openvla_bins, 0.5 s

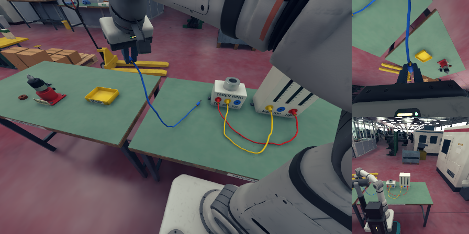R -148 -191 381, -32 22 92, -81 44 -39, 14. Base. Camera 1308, 0 -65 -76

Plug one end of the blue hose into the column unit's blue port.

210 132 171 126 146 148 1 128 128 128
